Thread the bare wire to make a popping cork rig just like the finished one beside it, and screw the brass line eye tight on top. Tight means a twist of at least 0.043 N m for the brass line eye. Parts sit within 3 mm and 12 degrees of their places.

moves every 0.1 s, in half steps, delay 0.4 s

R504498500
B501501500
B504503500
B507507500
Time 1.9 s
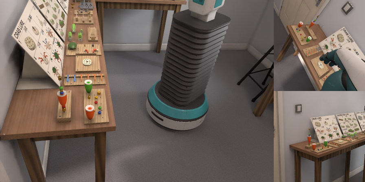C538 R535576538500600500427500432096t515488623i521606624m504606625r487607622l472604602e562589605

R502498496 B511510501
B515514501
B519517501
B523520501
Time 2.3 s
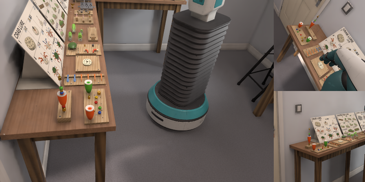C538 R535577535500600500426500432096t515488623i521606624m504606625r487607622l472604602e562589603

B526523501
B529526501
B531528502
B534531502
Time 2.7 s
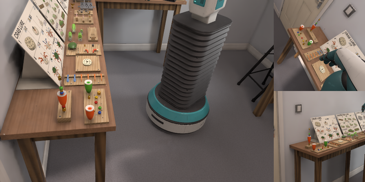C538 R534576523500600500427500432096t515488623i521606624m504606625r487607622l472604602e561589593

B537533502
B540536502
B542538502
B544540502
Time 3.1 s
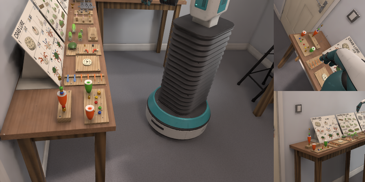C538 R533576506500600500427500432096t515488623i521606624m504606625r487607622l472604602e560589574

B546541503
B548542503
B548543502
B549544502
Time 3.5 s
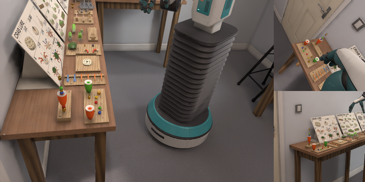C538 R532576478500600500428500431096t515488623i521606624m504606625r487607622l472604602e558589550

B549544503
B550544503
B550545502
B550545502
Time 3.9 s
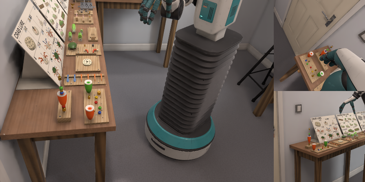C538 R530576453500600500428500431096t515488623i521606624m504606625r487607622l472604602e556589522

B549544503
B548543503
B546542502
B546541502
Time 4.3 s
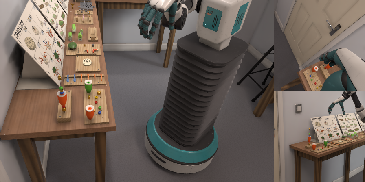C538 R529577420500600500429500430096t515488623i521606624m504606625r487607622l472604602e554589493

B544539502
B541537502
B539536502
B537533502
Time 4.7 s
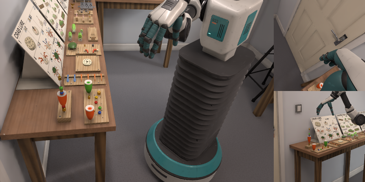C538 R529576396500600500429500430096t515488623i521606624m504606625r487607622l472604602e553589465

B534530502
B531528502
B528525501
B525522501
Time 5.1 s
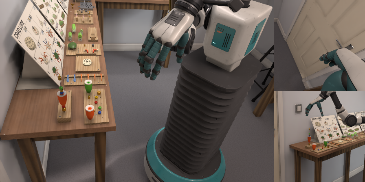C538 R528576370500600500430500429096t515488623i521606624m504606625r487607622l472604602e552589441

B521519501
B518516501
B514513501
B510509501
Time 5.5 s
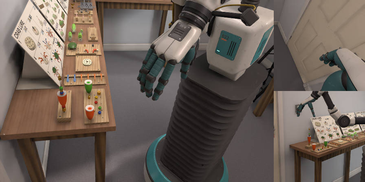C538 R528577353500600500430500429096t515488623i521606624m504606625r487607622l472604602e552589425

B507506500
hold
hold
hold
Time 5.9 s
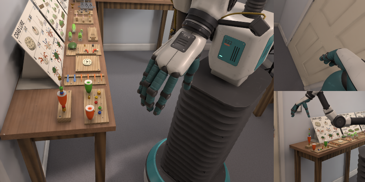C538 R528577346500600500430500429096t515488623i521606624m504606625r487607622l472604602e551589416

hold
hold
hold
hold
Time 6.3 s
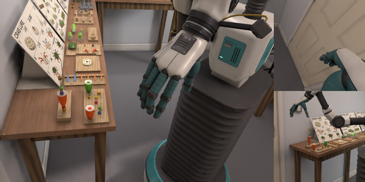C538 R528576346500600500430500429096t515488623i521606624m504606625r487607622l472604602e551589415

hold
hold
R504498500
R502500500e502500502
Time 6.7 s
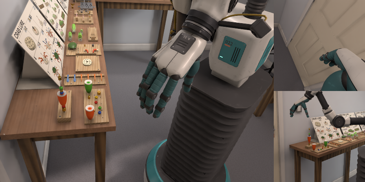C538 R528576346500600500430500429096t515488623i521606624m504606625r487607622l472604602e551589415

Re504498504
Re508496504
Re512496507
R504500500e512494507
Re512492509
R502500500e512492507
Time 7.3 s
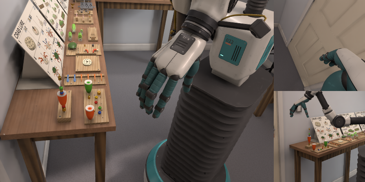C538 R528577346500600500430500429096t515488623i521606624m504606625r487607622l472604602e552588415

R502496500e508490506
R502496500e506492504
hold
hold
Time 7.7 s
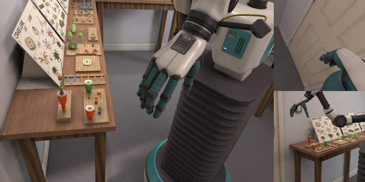C538 R528576346500600500430500429096t515488623i521606624m504606625r487607622l472604602e555587417

hold
hold
hold
hold
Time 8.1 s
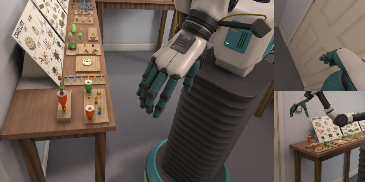C538 R527577345500600500430500429096t515488623i521606624m504606625r487607622l472604602e555586417

R504494500
R504486500e500488502
R504472502e500472504
R504454502e500454506
R504442502e498442506
R504444500e498442506
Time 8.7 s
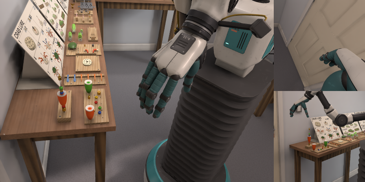C538 R528576345500600500430500429096t515488623i521606624m504606625r487607622l472604602e555585417

R502452500e500448506
R502452500e502450506
R502450500e502448506
R504450500e502448504
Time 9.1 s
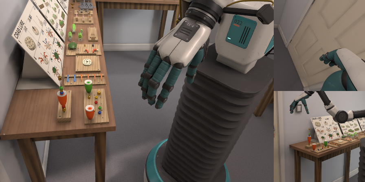C538 R528566346500600500430500429096t515488623i521606624m504606625r487607622l472604602e555575418

R504452500e500450504
R502460500e500458504
R502462500e500460504
R502460500e500458502
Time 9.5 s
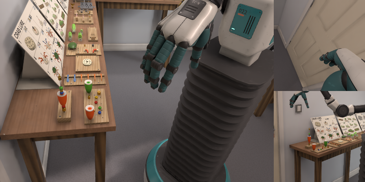C538 R528557346500600500430500429096t515488623i521606624m504606625r487607622l472604602e556565419

R504462500e502462502
R504476500e504474502
hold
hold
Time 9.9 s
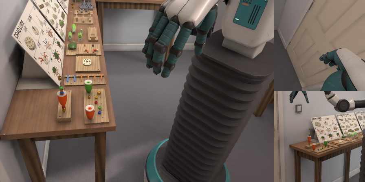C538 R528550346500600500430500429096t515488623i521606624m504606625r487607622l472604602e556556420

hold
hold
hold
hold
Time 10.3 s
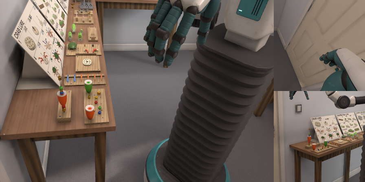C538 R528546345500600500430500429096t515488623i521606624m504606625r487607622l472604602e556553420

Ri499500500m500495500r500499500
Ri497500500m500471496r500482501l500495503
Ri495500500m501447477r501452490l503467506
Ri495500500m502447460r502437461l507440489
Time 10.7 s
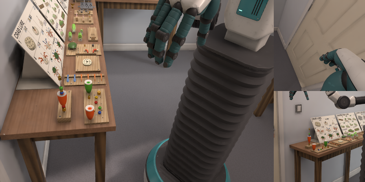C538 R528546345500600500430500429096t515488623i521606624m504606625r487607622l472604602e556553420

Rm502468455r502456449l507442460
Rr501482461l502470454
Rm500499489r501498480l500494469
Rm500500497l501502489
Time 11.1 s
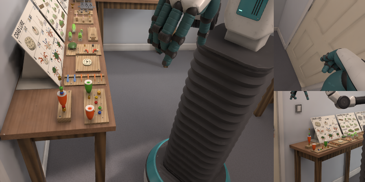C538 R528546345500600500430500429074t515488623i516605624m505549595r489547598l477555602e556553420

Rr500500495l501501496
Rr500500498l501500498
R502498500
R500502500500502498500
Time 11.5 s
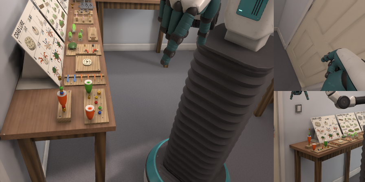C538 R528546345500600500430500429072t515488623i515605624m506544576r490540568l478539561e556553420

R498508502498506496500
R496516502498510496500
R492524502496512494500
R490530502496514492500
R486538503496518492500
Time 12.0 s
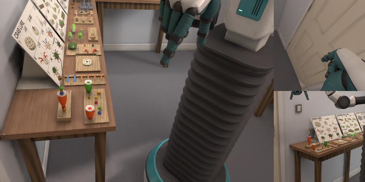C538 R527547345501600500429501430072t515488623i515605624m506544575r490540566l479539559e556554420

R484546503494520490500
R482554505495524488500
R478560507493528488500
R476568509493530488500
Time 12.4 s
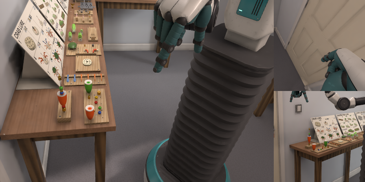C538 R525553346506600497422503437072t515488623i515605624m506544575r490540566l479539559e556558421

R475576511493534488500
R471580515491538488500
R465582518488540489500
R457584524486544493500
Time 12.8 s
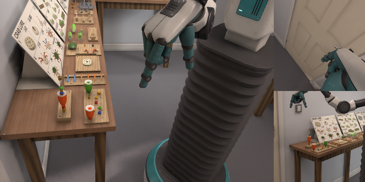C538 R520566346513599490413507452072t515488623i515605624m506544575r490540566l479539559e555566424

R447584530486548499500
R438580537482550505500
R430576547479552511500
R425568555475552517500
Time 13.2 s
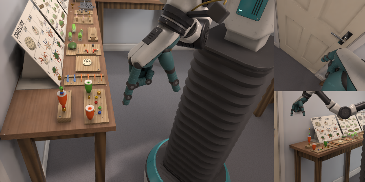C538 R513582349517596479404511476072t515488623i515605624m506544575r490540566l479539559e556578429

R421560564475552523500
R422554575473552529500
R428548585470550533500
R436540593470546537500
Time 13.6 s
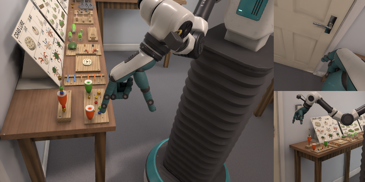C538 R501596356504593465400506505072t515488623i515605624m506544575r490540566l479539559e557591437

R443528601468542541500
R449512606466536546500
R455486602463530554500
R458450588463522564500
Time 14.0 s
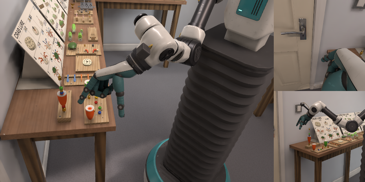C538 R482608373468581450410490542072t515488623i515605624m506544575r490540566l479539559e562605449

R467416565465510570500
R480396541471498573500
R497388522475488571500
R512388507481478569500
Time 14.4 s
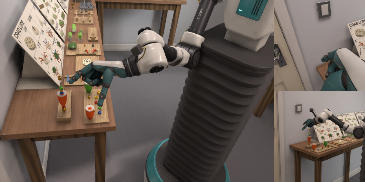C538 R471605393434550444427475564072t515488623i515605624m506544575r490540566l479539559e568616465

R528396493487470563500
R541410484495462558500
R553428476502456552500
R559450471510452545500
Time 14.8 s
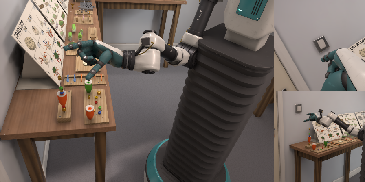C538 R468585398424509436439457566072t515488623i515605624m506544575r490540566l479539559e570618471

R564474465518450535500
R562492465527450525500e497506522
R560512469533452516500
R553532474540456506500
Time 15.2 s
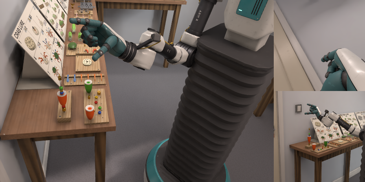C538 R477569394445482418443436552072t515488623i515605624m506544575r490540566l479539559e570620476

R545548482544462496500
R534562492549468488500
R524574501551476482500
R515580515553486476500
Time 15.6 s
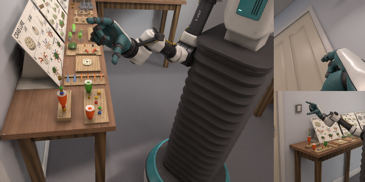C538 R491571386481497402442420514072t515488623i515605624m506544575r490540566l479539559e570621479

R507582526553494472500
R500580538554504468500
R492578550552512466500
R487574559550520466500
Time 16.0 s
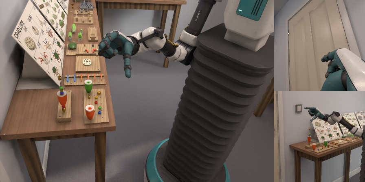C538 R496584386498527404435426481072t515488623i515605624m506544575r490540566l479539559e570621484

R483566569546528468500
R482558577542534468500
R482550581537538470500
R484542585535542472500
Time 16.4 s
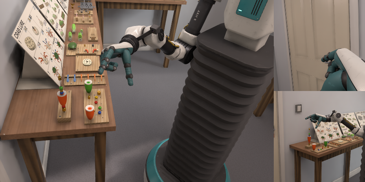C538 R496602395505558419421453462072t515488623i515605624m506544575r490540566l479539559e569622488

R486534587531546475500
R488524588527548479500
R490518586525550483500
R492512584521550485500
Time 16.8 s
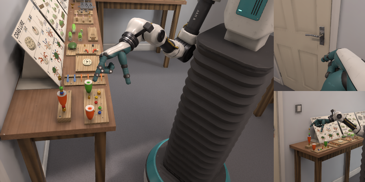C538 R491616414502579439404484476072t515488623i515605624m506544575r490540566l479539559e569622492

R496506580519548487500
R500500576516546491500
R503498570514544493500
R505496564510540494500
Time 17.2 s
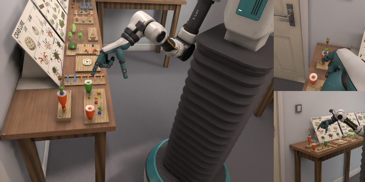C538 R489620430495587451400497504072t515488623i515605624m506544575r490540566l479539559e570622494

R505494556508536496500
R508494550508534498500
R508492542506530498500
R508492536506526500500
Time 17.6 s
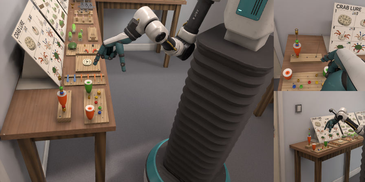C538 R488621445488592462406502535072t515488623i515605624m506544575r490540566l479539559e569622496

R507492528504520500500
R505494522504516500500
R503494514502512500500
R504496508
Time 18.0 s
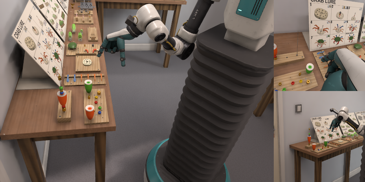C538 R489620457481594470418501557072t515488623i515605624m506544575r490540566l479539559e570622497

hold
hold
hold
hold
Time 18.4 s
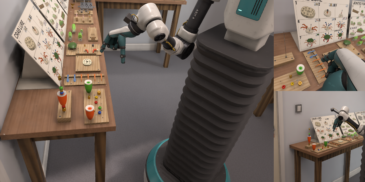C538 R490619461478594473423500564072t515488623i515605624m506544575r490540566l479539559e570622497

hold
R502494496
hold
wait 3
R490522498t500502501i500496501
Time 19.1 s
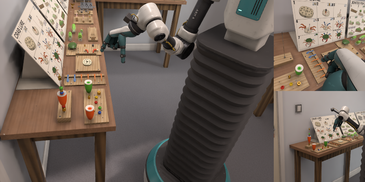C538 R490619460478594474423500564072t515488623i515605624m506544575r490540566l479539559e569622497

R476548497t500512502i500483502
R466574494502502500500t500512501i500483501
R464584494t500513500i500487500
R466586494t500508500i500489500
R472580497i500487500
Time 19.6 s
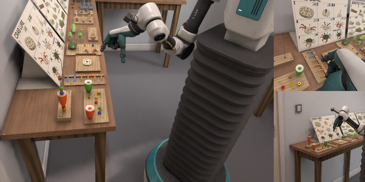C538 R488622460478594474423500564070t515489623i515603624m506544575r490540566l479539559e570622499

R482568499t500503498i500487500
R492556498t500509500i500488500
R498540496t500511500i500490500
R502528496t500511500i500495500
